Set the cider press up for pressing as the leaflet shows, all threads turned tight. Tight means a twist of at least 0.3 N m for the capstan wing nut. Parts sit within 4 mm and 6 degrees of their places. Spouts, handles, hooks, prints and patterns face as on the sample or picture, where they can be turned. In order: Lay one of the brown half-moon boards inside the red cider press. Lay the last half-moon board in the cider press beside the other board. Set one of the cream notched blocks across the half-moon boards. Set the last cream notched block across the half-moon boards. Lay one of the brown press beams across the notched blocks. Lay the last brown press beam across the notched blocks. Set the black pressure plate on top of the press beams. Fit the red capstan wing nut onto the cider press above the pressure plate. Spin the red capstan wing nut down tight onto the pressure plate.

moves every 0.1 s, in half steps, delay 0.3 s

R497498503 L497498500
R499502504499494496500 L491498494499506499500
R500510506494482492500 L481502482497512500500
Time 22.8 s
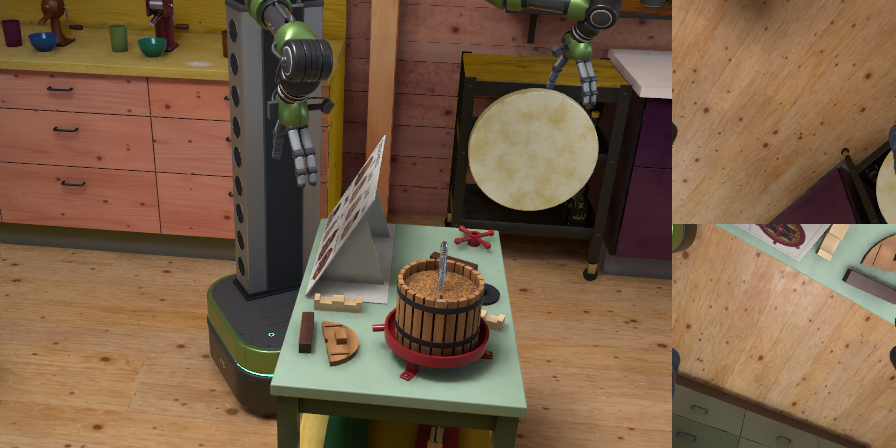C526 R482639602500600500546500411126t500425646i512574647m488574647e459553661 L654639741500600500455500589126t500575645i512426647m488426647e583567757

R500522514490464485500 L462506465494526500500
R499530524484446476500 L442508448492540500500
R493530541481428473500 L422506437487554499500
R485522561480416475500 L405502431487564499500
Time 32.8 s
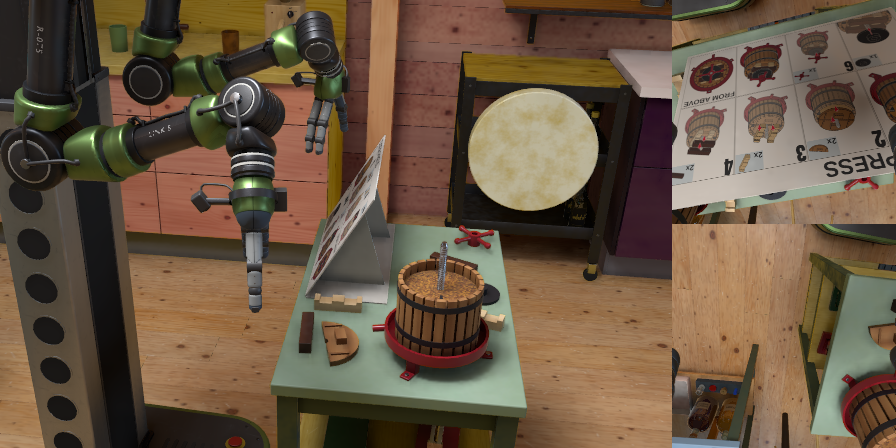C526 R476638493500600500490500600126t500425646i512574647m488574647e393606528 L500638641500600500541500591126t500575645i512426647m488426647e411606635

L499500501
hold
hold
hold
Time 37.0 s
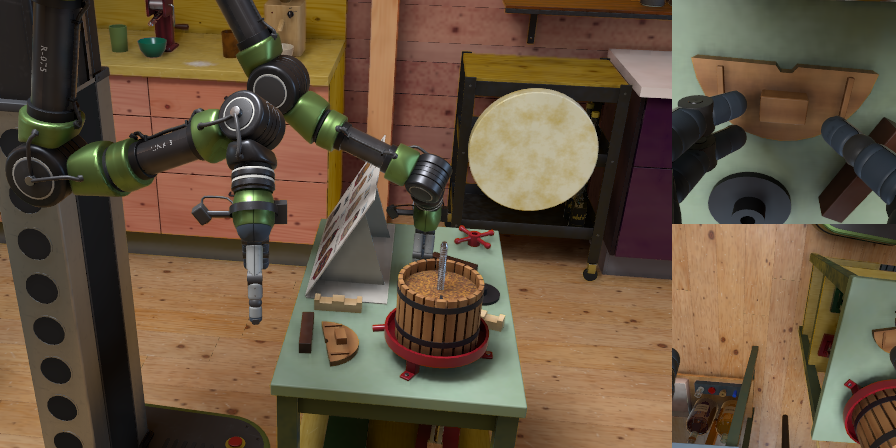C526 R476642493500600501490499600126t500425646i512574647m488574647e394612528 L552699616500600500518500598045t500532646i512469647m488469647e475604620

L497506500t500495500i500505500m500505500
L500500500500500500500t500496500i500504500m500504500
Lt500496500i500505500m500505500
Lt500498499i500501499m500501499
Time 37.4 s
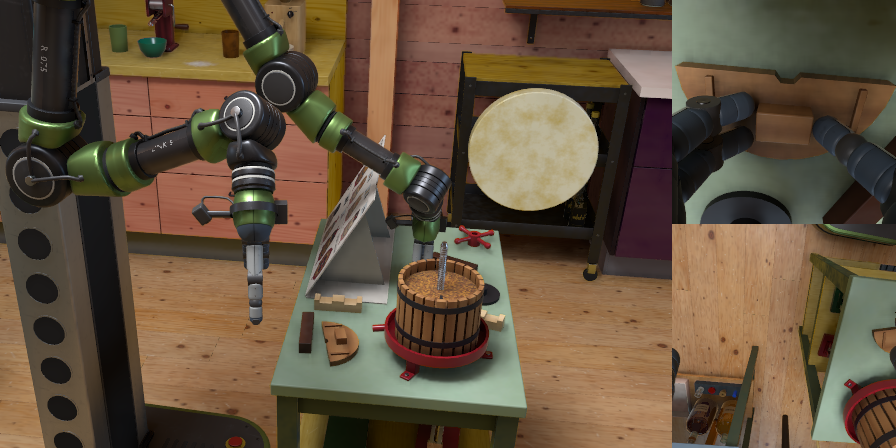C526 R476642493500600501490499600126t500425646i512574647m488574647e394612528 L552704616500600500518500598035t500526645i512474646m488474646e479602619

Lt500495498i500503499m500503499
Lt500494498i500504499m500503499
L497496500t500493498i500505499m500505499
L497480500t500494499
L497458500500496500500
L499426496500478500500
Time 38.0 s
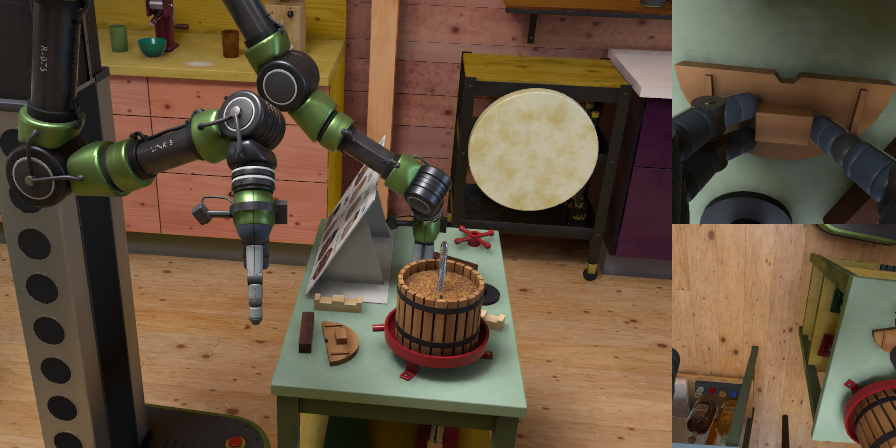C526 R476642493500600501490499600126t500425646i512574647m488574647e394612528 L552704615500600500518500598030t500523645i512477646m488477646e480601619

L499404490500454500500
L498398482500428500500
L496406476497408497500
L494416469490402487500
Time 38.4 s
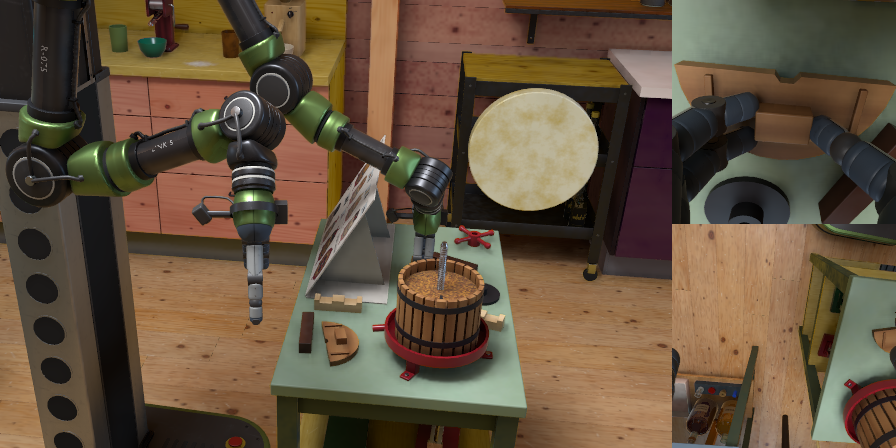C526 R476642493500600501490499600126t500425646i512574647m488574647e394612528 L552698615500600500514500599029t500523645i512477646m488477646e475604620

L490424465481402473500
L484434462471406463500
L478442459464408456500
L480448458462406462500
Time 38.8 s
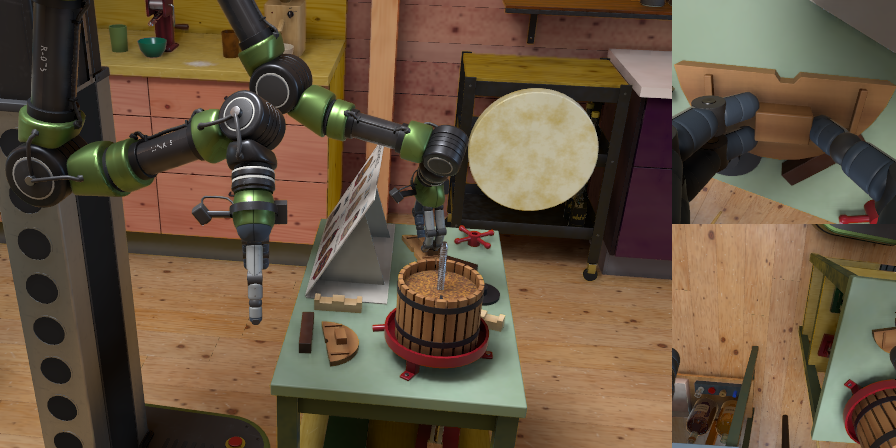C526 R476642493500600501490499600126t500425646i512574647m488574647e394612528 L552681611504600498465503594029t500523645i512477646m488477646e476603619

L481456453459404473500
L484462451459402488500
L485468449459400502500
L485470446463400517500
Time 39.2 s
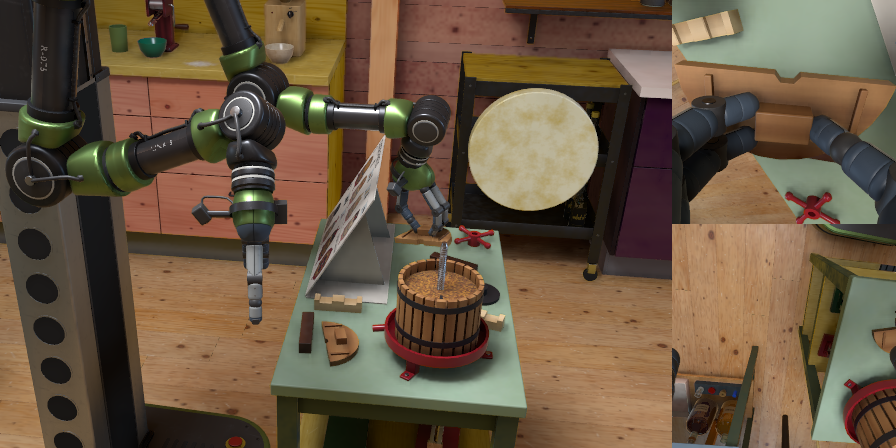C526 R476642493500600501490499600126t500425646i512574647m488574647e394612528 L550671604532594490424532557029t500523645i512477646m488477646e463609623

L485472444466400531500
L484474436473404544500
L482478429482408552500
L481480420492410557500
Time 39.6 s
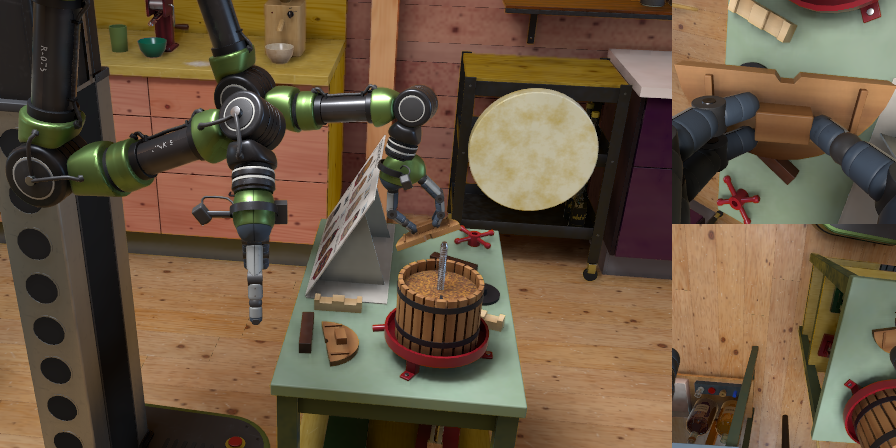C526 R476642493500600501490499600126t500425646i512574647m488574647e394612528 L548664594541591491409540494029t500523645i512477646m488477646e458611625

L481484414499410552500
L479490410500406537500
L479494410500402520500
L487500405499408507500
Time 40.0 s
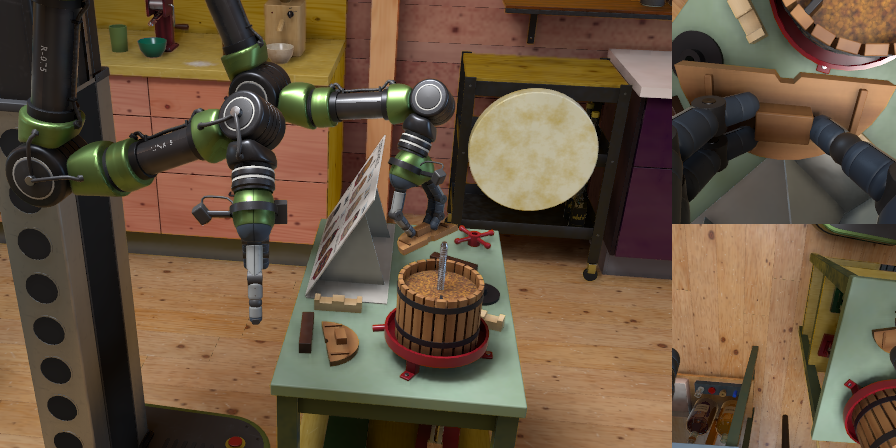C526 R476642493500600500490500600126t500425646i512574647m488574647e394612528 L545661582516599497421511439029t500523645i512477646m488477646e467608621

L496504401499420501500
L508506415499448499500
L515506439499472499500
L512504467
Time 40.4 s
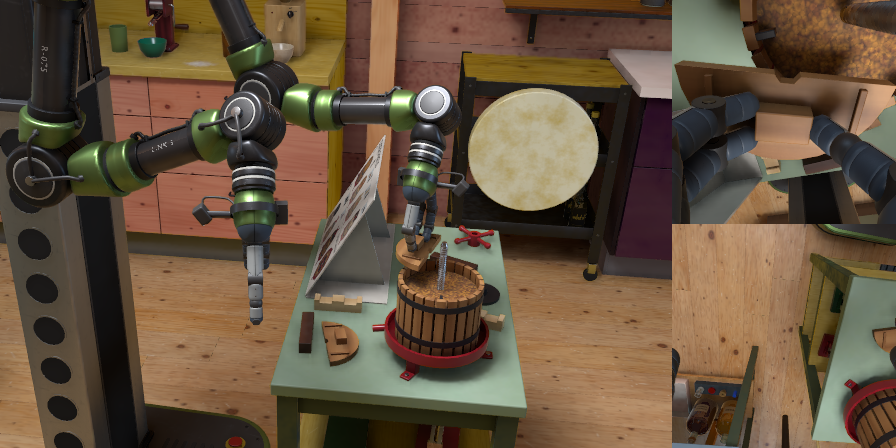C526 R476642493500600501490499600126t500425646i512574647m488574647e394612528 L542660566499600501466501406029t500523645i512477646m488477646e468606617

hold
hold
hold
hold
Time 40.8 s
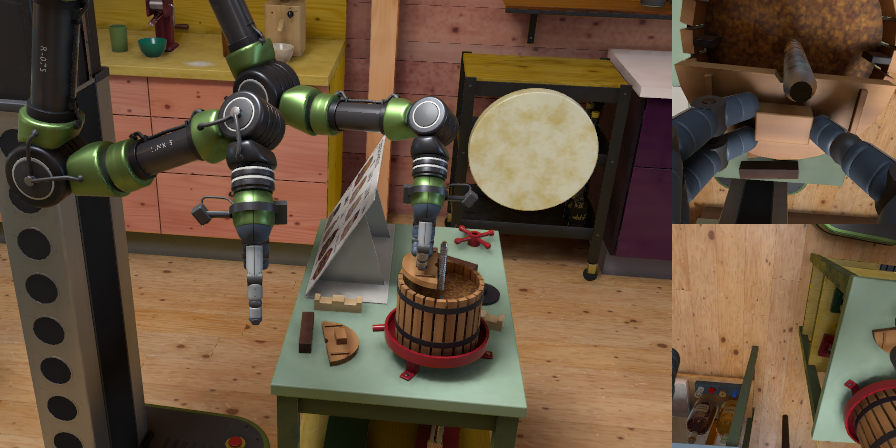C526 R476642493500600501490499600126t500425646i512574647m488574647e394612528 L543661553499600501490501401029t500523645i512477646m488477646e470605612

hold
L500498503
hold
L500498503
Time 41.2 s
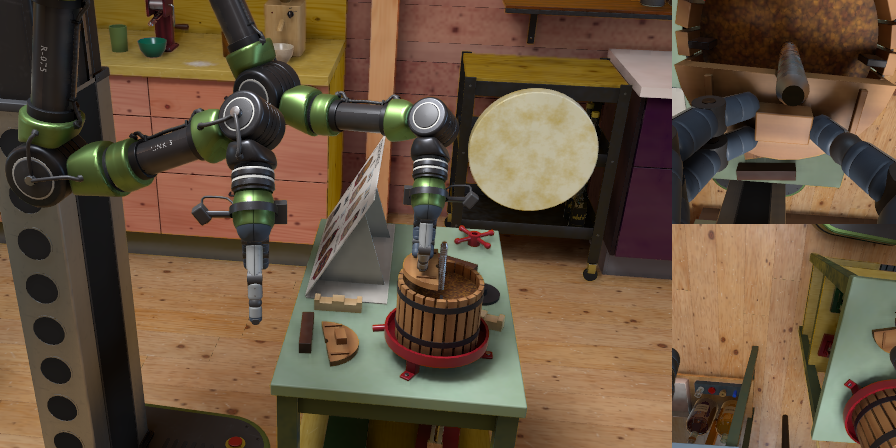C526 R476642493500600501490499600126t500425646i512574647m488574647e394612528 L543661553499600500490500401029t500523645i512477646m488477646e470605612

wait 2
L500504500
L503512500500500497500
L503522500
L500528500
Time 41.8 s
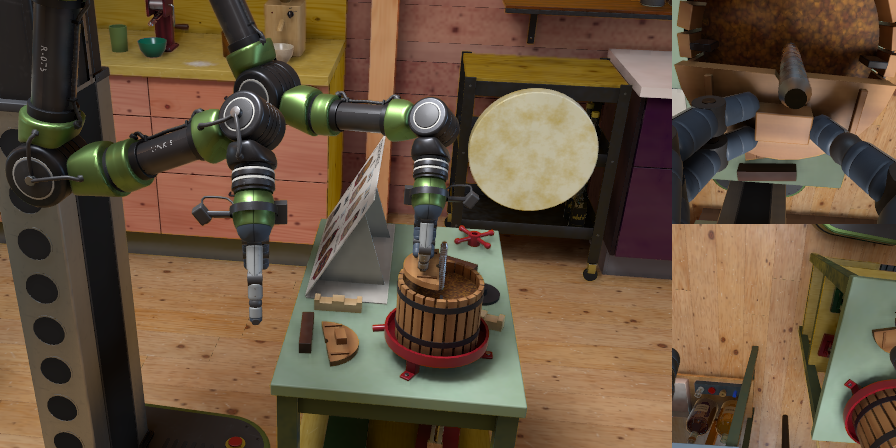C526 R476642493500600501490499600126t500425646i512574647m488574647e394612528 L544661553499600500490500401029t500523645i512477646m488477646e470605612

L499530501
L499530501
L499524501
L499516501
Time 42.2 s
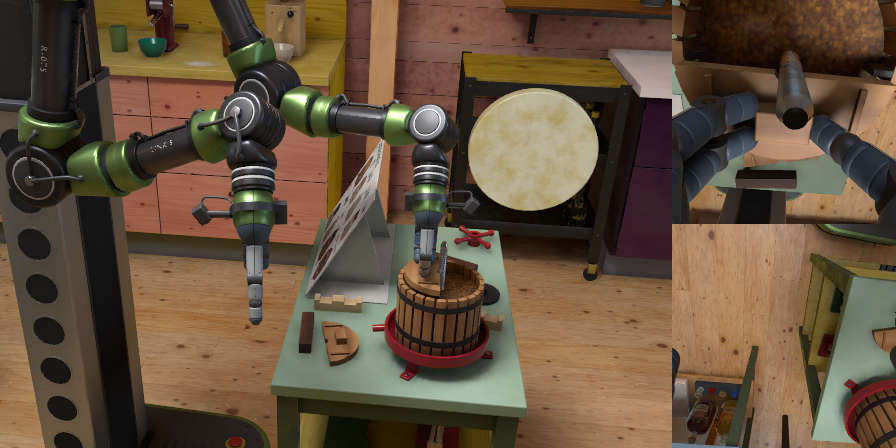C526 R476642493500600501490499600126t500425646i512574647m488574647e394612528 L544665553500600500490500401029t500523645i512477646m488477646e470605612

hold
hold
hold
L497500500t500496499i500504499m500504499
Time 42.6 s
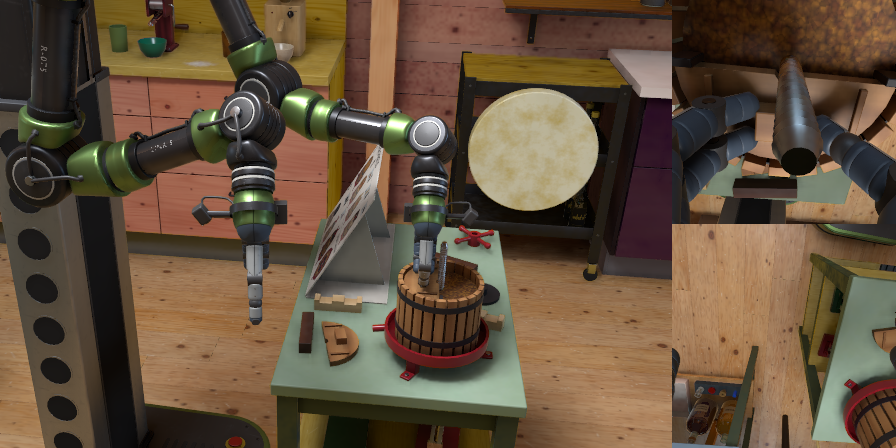C526 R476642493500600501490499600126t500425646i512574647m488574647e394612528 L544670553500600500490501401029t500523645i512477646m488477646e471604612

Lt500499500i500501500m500501500
Lt500501500i500499500m500499500
L499496501t500502500i500498500m500498500
L499482501t500503500i500496500m500496500
L497468503t500504500i500495500m500495500
L486460503t500505500i500496500
L468462504500498500500t500504500
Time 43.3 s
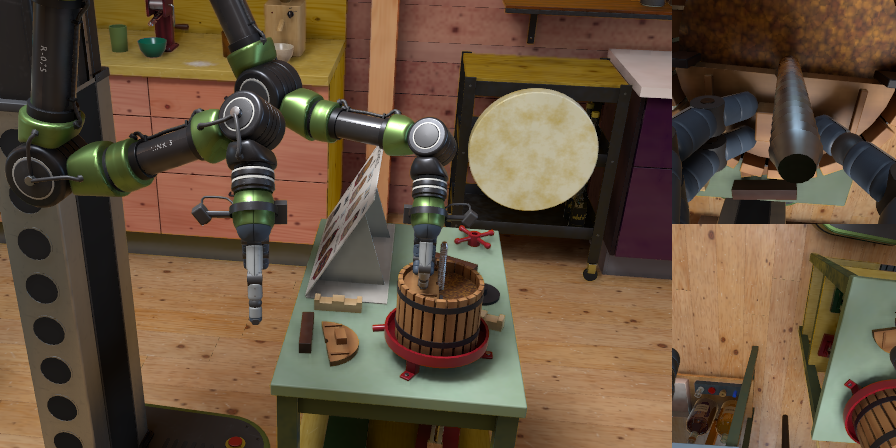C526 R476642493500600501490499600126t500425646i512574647m488574647e394612528 L544670553501600500490500401032t500525646i512475647m488476647e471604612

L436472508500490500500t500504500i500498500m500498500
L407486509499480501500i500498500m500498500
L383502511499474501500
L373516512500470500500
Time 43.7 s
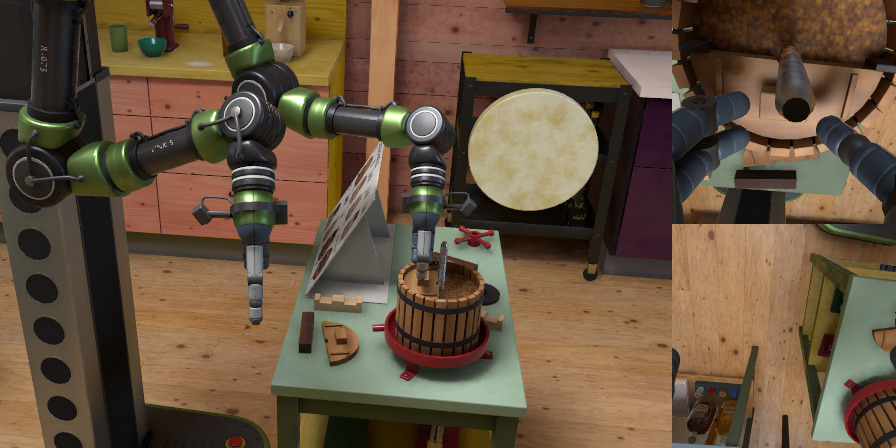C526 R476642493500600501490499600126t500425646i512574647m488574647e394612528 L542664553501600500490500400041t500529646i512471647m488471647e468606613

L378528512500472500500
L394536511500478500500
L425538508499486501500
L453534505
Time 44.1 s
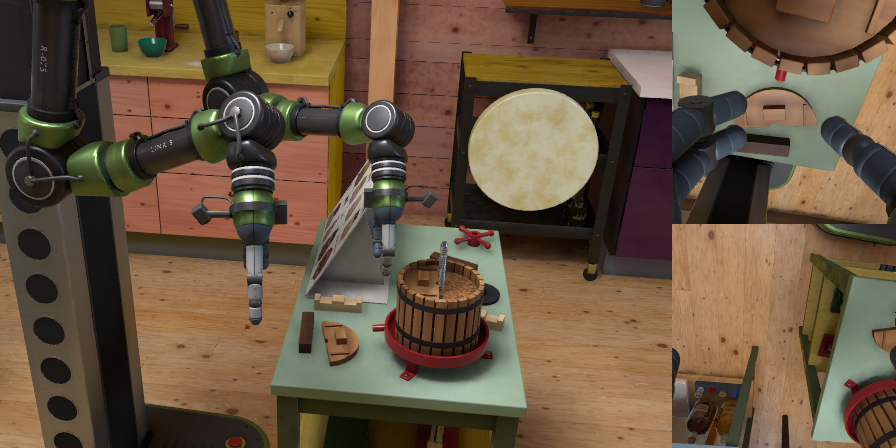C526 R476642493500600501490499600126t500425646i512574647m488574647e394612528 L524664555500600500504500400045t500532646i512469647m488469647e451612620

L477522503
hold
hold
hold
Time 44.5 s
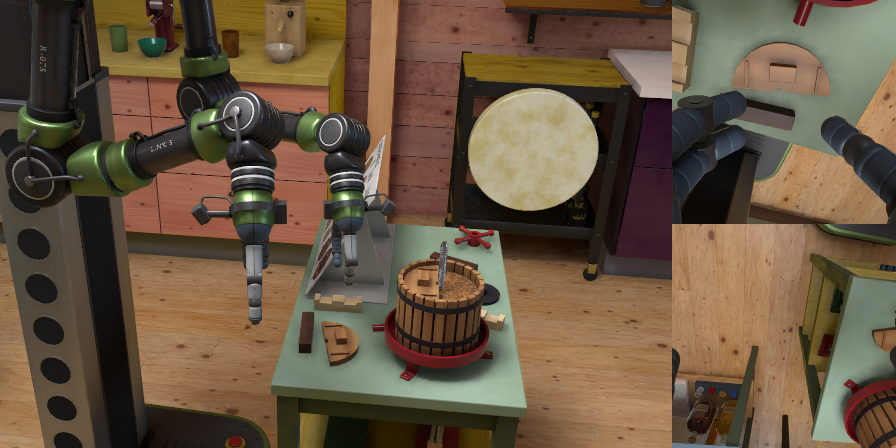C526 R476642493500600501490499600126t500425646i512574647m488574647e394612528 L509670556500600500515500401045t500532646i512469647m488469647e439614627

hold
R496502501 L499502501
R499514501e500516500 L499514501e501516499
R499532501e500534500 L499532501e501534499
R499550501e500548500 L499548501e501548499
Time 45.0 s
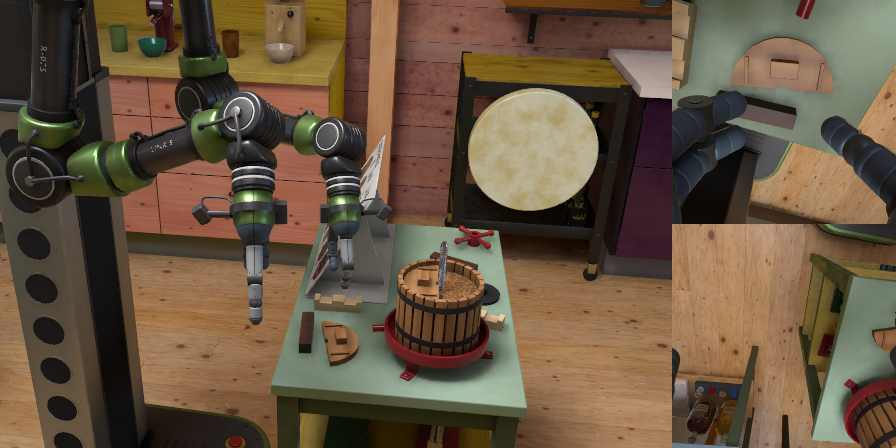C526 R476642493500600501490499600126t500425646i512574647m488574647e394612528 L508671556500600500515500401045t500532646i512469647m488469647e438614628

R499560501e497550500 L499560501e501552499
R497560500e496550501 L500560500e501550499
R497552500e499550501 L499552501e501550499
R497548500e500550500 L497548500e500550500
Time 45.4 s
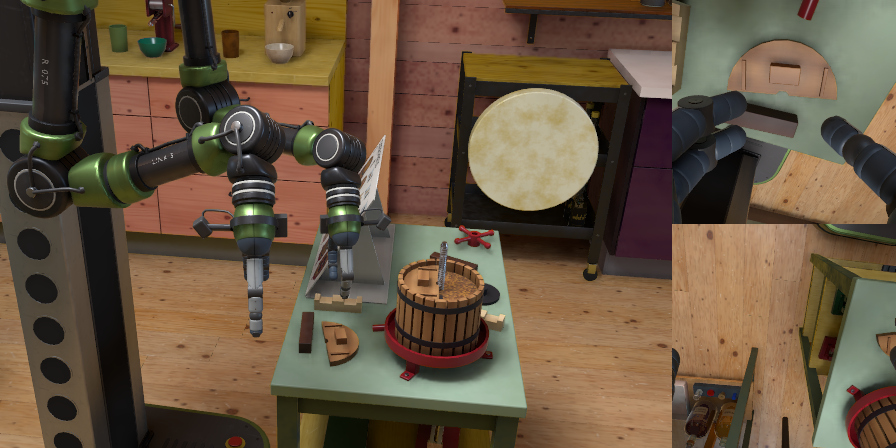C526 R476649493500600501490499600126t500425646i512574647m488574647e394616528 L508678556500600500515500401045t500532646i512469647m488469647e438619628

R497546503e500550500 L497546500e500550500
R499546501e501550499 L499546501e500550500
R499536501e504550499 L499536501e500550500
R499520501e504536499 L499520501e500536500
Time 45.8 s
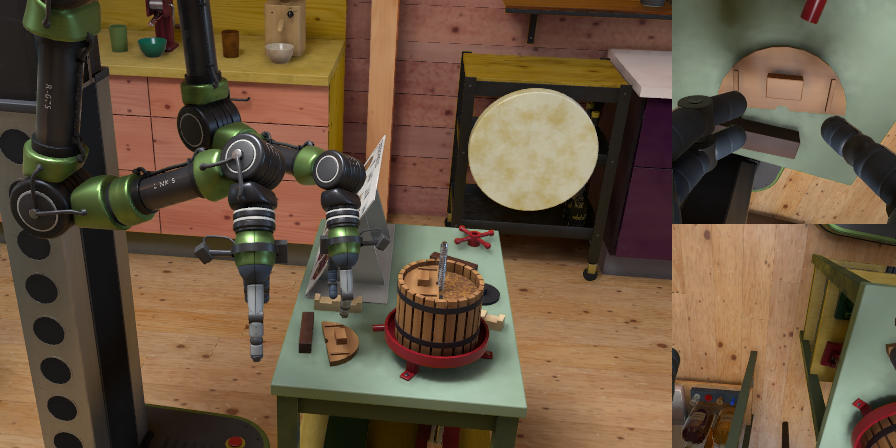C526 R476659493500600501490499600126t500425646i512574647m488574647e393625528 L508688556500600500515500401045t500532646i512469647m488469647e439628628

hold
R499500501
hold
hold
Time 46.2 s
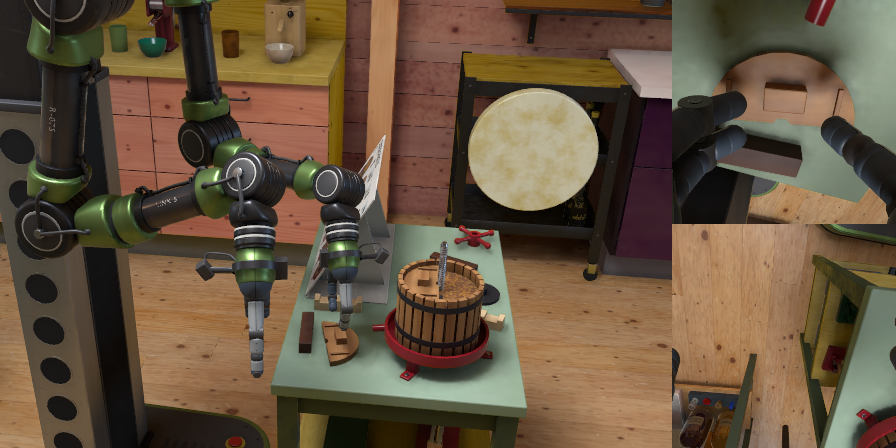C526 R476664493500600501490499600126t500425646i512574647m488574647e394634528 L508694556500600500515500401045t500532646i512469647m488469647e438636628

L499514499
L499528499501502499500
L497542500
L497548500t500496500i500504500m500504500
L497544500500500500500t500495500
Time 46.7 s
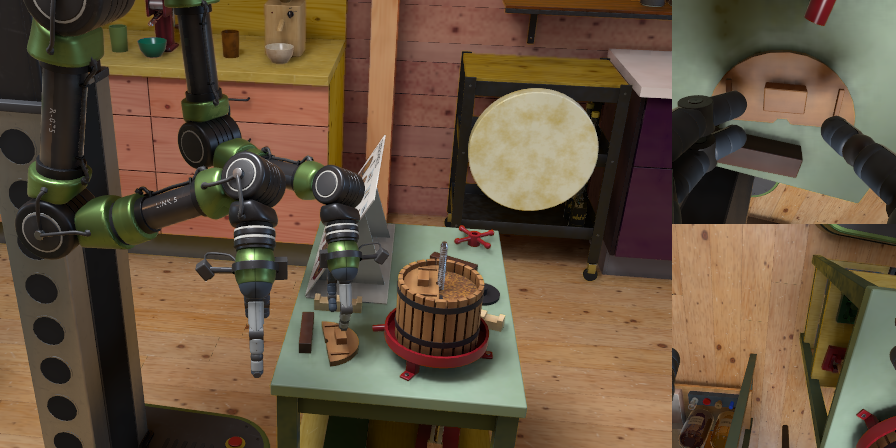C526 R476664493500600501490499600126t500425646i512574647m488574647e394634528 L508694556500600500515500401045t500532646i512469647m488469647e438637628

L499532501t500496499i500503499m500503499
L499518501t500497500i500503500m500503500
Lt500495500i500505500m500505500
hold
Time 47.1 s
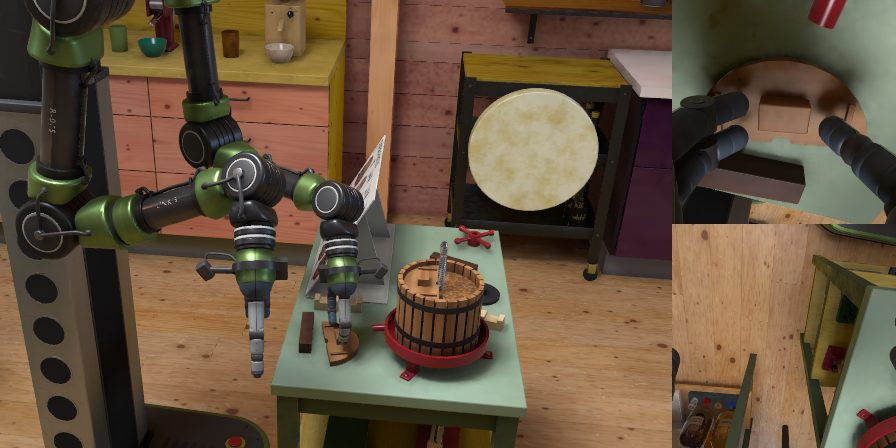C526 R476665493500600501490499600126t500425646i512574647m488574647e394634528 L508702556500600501514501401041t500529646i512472647m488472647e439637627

Lt500495500i500505500m500505500
Lt500499500i500501500m500501500
Lt500496499i500503499m500503499
Lt500494498i500504499m500504499
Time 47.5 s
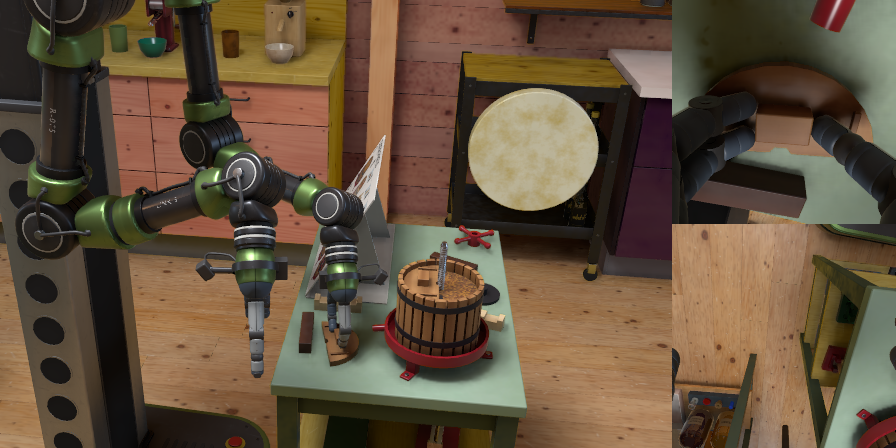C526 R476665493500600501490499600126t500425646i512574647m488574647e394634528 L508704556500600500514500401032t500525645i512476647m488476647e439637627

L499498501
L499482501t500493498i500505499m500505499
L497460500
L494428500
L492400503500502500500
L497378503500504500500
